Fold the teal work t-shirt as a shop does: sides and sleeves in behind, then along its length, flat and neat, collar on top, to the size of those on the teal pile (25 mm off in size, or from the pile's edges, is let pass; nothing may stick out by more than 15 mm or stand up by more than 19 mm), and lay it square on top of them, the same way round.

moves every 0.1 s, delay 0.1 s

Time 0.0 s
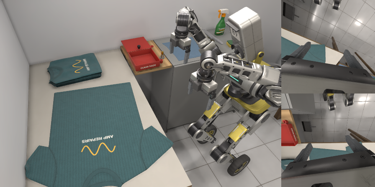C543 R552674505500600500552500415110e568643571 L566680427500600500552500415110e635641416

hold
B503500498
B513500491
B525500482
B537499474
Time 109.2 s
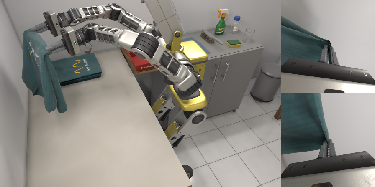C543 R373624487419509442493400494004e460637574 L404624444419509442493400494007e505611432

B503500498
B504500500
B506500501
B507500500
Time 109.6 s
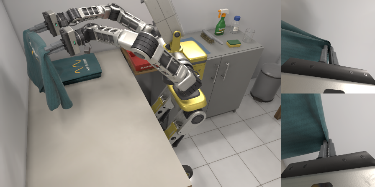C543 R372624488419509442493400494004e459637574 L403624444419509442493400495007e503611432

R500500500 B508500500
B509500500
B510500500
B510500500
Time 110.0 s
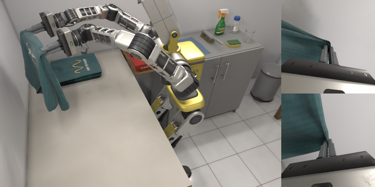C543 R368624487419509442493400494004e455637573 L399624443419509442493400495007e500611431

B510500500
B509500500
B509500500
B508500500
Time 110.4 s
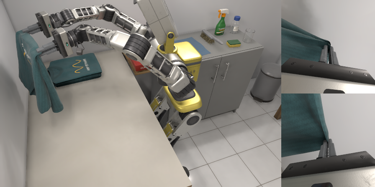C543 R364624485419509442493400494004e451637572 L395624442419509442493400495007e496611429

B507500500
B506500500
B504500500
B503500500
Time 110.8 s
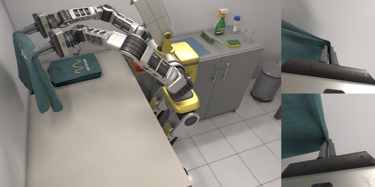C543 R361624484419509442493400494004e448637571 L392624441419509442493400495007e493611429

hold
hold
hold
hold
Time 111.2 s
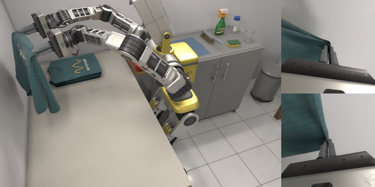C543 R360624484419509442493400494004e448637571 L392624441419509442493400495007e493611429

hold
R500500500
hold
hold
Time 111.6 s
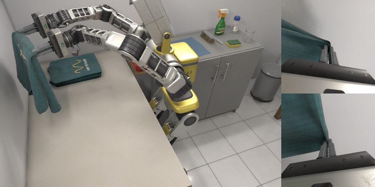C543 R361624484419509442493400494004e448637571 L392624441419509442493400495007e493611429

hold
hold
hold
hold
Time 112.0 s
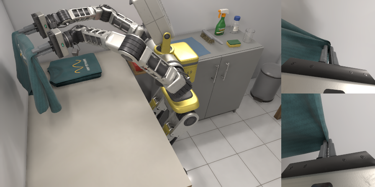C543 R361624484419509442493400494004e448637571 L392624441419509442493400495007e493611429

hold
hold
hold
hold
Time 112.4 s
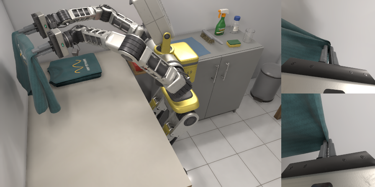C543 R361624484419509442493400494004e448637571 L392624441419509442493400495007e493611429

hold
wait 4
R500500503 L499500502 B500500502
R500500504500501500500 L499500504500501500500 B500500505
R500500505 L499500504 B500500508
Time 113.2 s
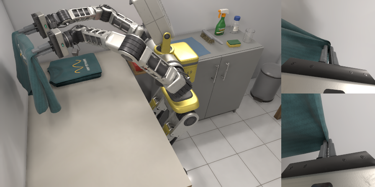C543 R361624484419509442493400494004e448638571 L392624441419509441493400495007e493612429

R500499506500501500500 L499499504500501500500 B500500511
R499499509 L497500507500501500500 B500500513
R499500511500502500500 L496500510500502500500 B500500515
R499500514499503500500 L496500511500502500500 B500500516
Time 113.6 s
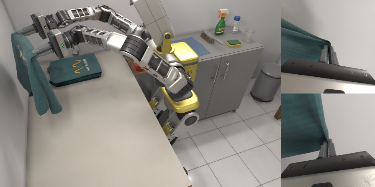C543 R361624481420510441493400494004e446638570 L393624438420509440493400494007e494612428

R499499515 L496500512500502500500 B500500516
R499500516500502500500 L495500513500503500500 B500500514
R499500516500503501500 L495500514500503501500 B500500513
R499500516500503501500 L495500513500503501500 B500500511
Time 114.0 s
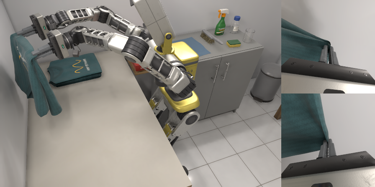C543 R361624480421509440493400494004e443639570 L393624437421509440493400494007e496613429

R499500514500502500500 L496500512 B500500508
R499499512500502500500 L497499510500502500500 B500500504
R499499510500502500500 L497499508
R499499508 L497500506499501500500
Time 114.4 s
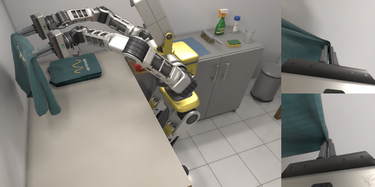C543 R361624482420509441493400494004e443640572 L393624439420509441493400494007e496614430

R499500506 L498500505499501500500
R500500503
hold
hold
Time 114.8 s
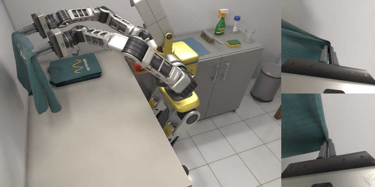C543 R361624484419509442493400494004e444640573 L392624440419509441493400495007e495615431

L500500500
hold
R500499501 L500500501
hold
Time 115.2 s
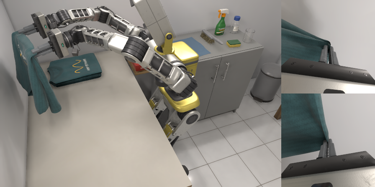C543 R361624484419509442493400494004e444640573 L392624440419509441493400495007e495615431

R500500500 L500500500
hold
hold
hold
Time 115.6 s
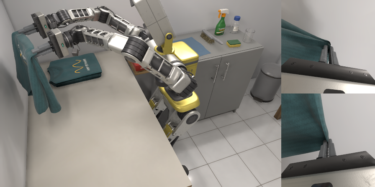C543 R361624484419509442493400494004e444640573 L392624441419509441493400495007e495615431

hold
hold
hold
hold
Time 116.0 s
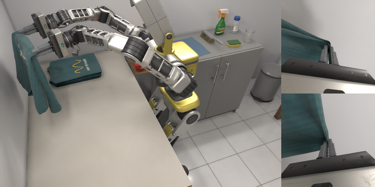C543 R361624484419509442493400494004e444640573 L392624441419509441493400495007e495615431

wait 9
R500499500e500503498 L500499500e501505501
Re501505497 Le502509502
Re501507496 Le502511502
Re501508496 Le502512502
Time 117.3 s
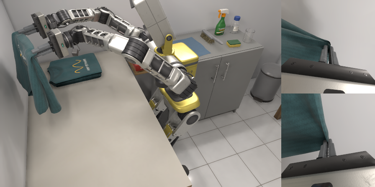C543 R360624484419509442493400494004e444642572 L392624440419509441493400495007e496618432

Re501509495 Le502515503
Re501510494 Le502517504
Re501512493 Le502518505
Re501512493 Le501518505
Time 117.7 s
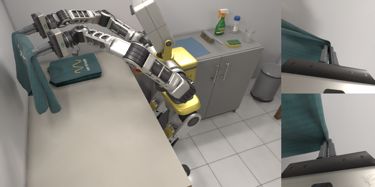C543 R361624484419510442493400494004e445647569 L392624441419509441493400495007e496625434

Re501511493 Le501518505
Re501511493 Le501518505
Re501511493 Le500517506
Re501509493 Le500515506
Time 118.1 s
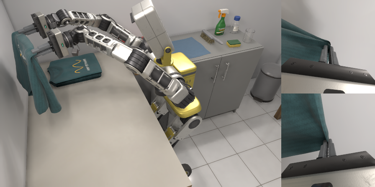C543 R361624484419510442493400494004e445652566 L392624440419509441493400495007e497633436

Re501508495 L500500500e500512505
R500500500e500506496 Le500510503
R500501500e500504498
hold
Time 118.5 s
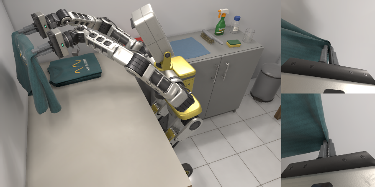C543 R361624484419510442493400494004e445655564 L392624440419509441493400495007e496638438

hold
hold
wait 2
B500500498
B500500495
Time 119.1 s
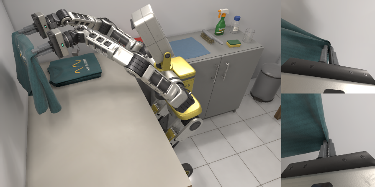C543 R361624484419509442493400494004e445655564 L392624441419509441493400495007e496638438

B500500492
B500500489
B500500487
B500500486
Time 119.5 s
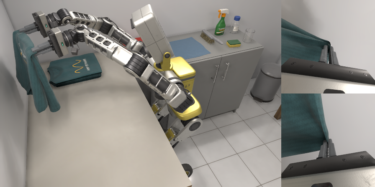C543 R360624489418509444493400494004e448655567 L390624445418509444493400495007e495638439

B500500485
B500500484
B500500484
B500500485
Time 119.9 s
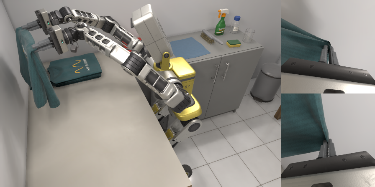C543 R360624497415509448492400495004e451655572 L388624452415509448493400495007e492638441

B500500486
B500500487
B500500489
B500500491
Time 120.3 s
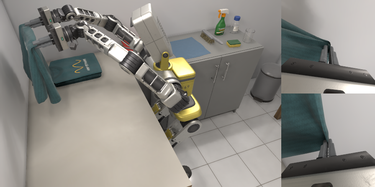C543 R361624505413509451492400495004e454655575 L387624458413509451492400496007e490638443

B500500494
hold
hold
hold
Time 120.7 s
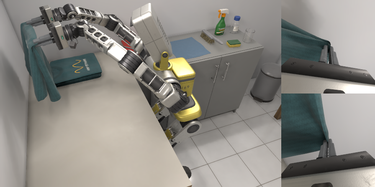C543 R361624508412509453492400495004e455655576 L386624461412509453492400496007e489638444

hold
hold
hold
hold
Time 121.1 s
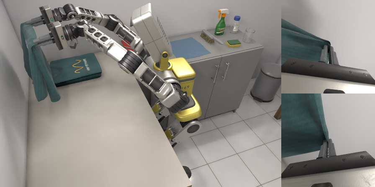C543 R361624507412509453492400495004e455655576 L386624461412509453492400496007e489638444

hold
hold
hold
hold
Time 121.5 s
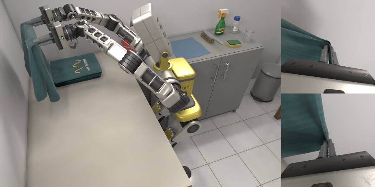C543 R361624507412509453492400495004e455655576 L386624460412509453492400496007e489638444

hold
hold
hold
hold
